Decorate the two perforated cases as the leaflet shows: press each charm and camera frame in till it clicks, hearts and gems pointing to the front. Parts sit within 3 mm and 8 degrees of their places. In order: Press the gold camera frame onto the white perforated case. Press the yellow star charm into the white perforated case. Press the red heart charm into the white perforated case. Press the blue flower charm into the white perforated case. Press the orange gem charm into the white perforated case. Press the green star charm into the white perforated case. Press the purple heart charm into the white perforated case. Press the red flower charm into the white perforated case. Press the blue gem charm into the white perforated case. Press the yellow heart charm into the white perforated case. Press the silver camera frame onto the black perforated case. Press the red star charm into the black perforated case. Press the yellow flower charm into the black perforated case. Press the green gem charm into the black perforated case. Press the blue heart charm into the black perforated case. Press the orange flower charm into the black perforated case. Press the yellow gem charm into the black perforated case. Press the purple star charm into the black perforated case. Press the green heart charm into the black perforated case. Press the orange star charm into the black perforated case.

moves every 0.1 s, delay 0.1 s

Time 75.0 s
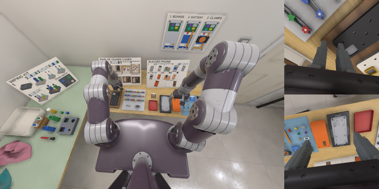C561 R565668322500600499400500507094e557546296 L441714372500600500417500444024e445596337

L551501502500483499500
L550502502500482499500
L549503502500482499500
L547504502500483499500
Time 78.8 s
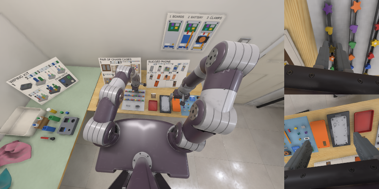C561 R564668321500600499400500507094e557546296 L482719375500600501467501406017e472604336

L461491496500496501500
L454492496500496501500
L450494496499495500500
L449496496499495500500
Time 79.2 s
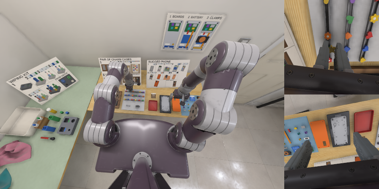C561 R564668322500600499400500507094e557546296 L466715374500600501473501404017e462598337

L449497495500496501500
L449498495500496501500
L449498495500496501500
L449499496500496501500
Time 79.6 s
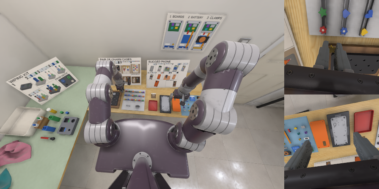C561 R565668322500600499400500507094e557546296 L444714372501600500480500402017e447596337

L449500496500496501500
L450501496500496501500
L453502496500496501500
L460504496500496501500
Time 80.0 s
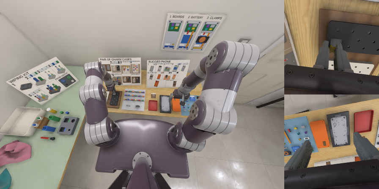C561 R565668322500600499400500507094e558546296 L422714371500600500486500401017e432598335

L468504497500496501500
L478504498500497501500
L487503498500498500500
L494502499
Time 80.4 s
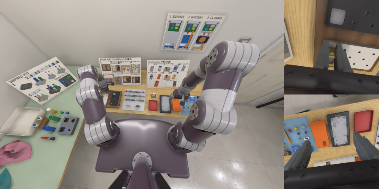C561 R565667322500600499400500507094e558546296 L408716370500600500491500400017e423602333

L499501499501499501500
hold
L501499499500500500500
hold
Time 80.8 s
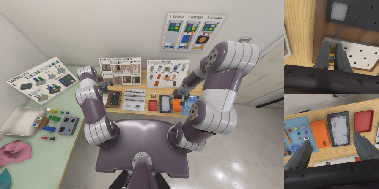C561 R565668322500600499400500507094e558546296 L406717370500600500493500400017e422603332

L500499499
hold
L500501499
L500504499500501500500
L500506499
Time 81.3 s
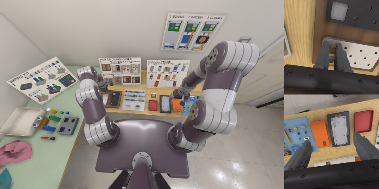C561 R565668322500600499400500507094e558546296 L406718369500600500493500400017e422603332

L500506500
L501506499
L501507499
hold
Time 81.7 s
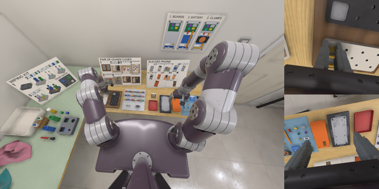C561 R564668322500600499400500507094e557546296 L406720370500600500492500400017e422606333

hold
hold
hold
L500503499
L500500499500500500510
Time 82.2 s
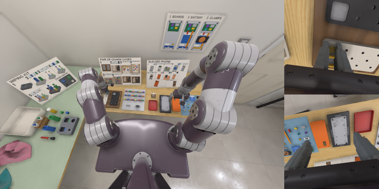C561 R564668322500600499400500507094e557546297 L406720370500600500492500400017e422606333

L500499499500500500506
L500497499
L500493498
L501490498500501500500
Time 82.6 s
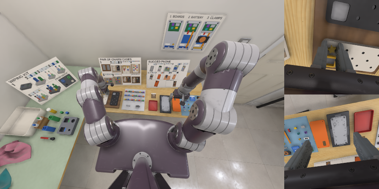C561 R565667321500600499400500507094e558546296 L406720369500600500492500400023e422605332

L505490497500507500500
L510492497500514500500
L515494495500518500500
L518495494500519500500
